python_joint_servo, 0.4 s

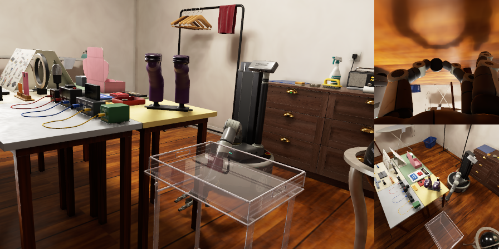R joints -43 68 -13 77 -42 71 33, 589 181 53, 2 -63 -78, 100 -2 4, 26, tips 0 -26 174, 30 105 172, 0 23 177, -30 107 169. Torso joints 64. Base. Camera 1716 1571 1017, -59 -77 -23, -80 59 6
arm.servo_j([-0.749, 1.187, -0.233, 1.349, -0.734, 1.241, 0.584])
arm.gripper.move(0.026)
arm.move_thumb(0.000, -0.026, 0.174)
arm.move_index(0.030, 0.105, 0.172)
arm.move_middle(0.000, 0.023, 0.177)
arm.move_ring(-0.030, 0.107, 0.169)
torso.move(0.064)
base.move(0.000, 0.000, 0.000)

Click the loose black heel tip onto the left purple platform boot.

arm.servo_j([-0.633, 0.934, -0.172, 1.502, -0.594, 1.175, 0.575])
arm.gripper.move(0.011)
arm.move_thumb(0.000, 0.006, 0.159)
arm.move_index(0.030, 0.109, 0.169)
arm.move_middle(0.000, -0.025, 0.149)
arm.move_ring(-0.030, 0.094, 0.176)
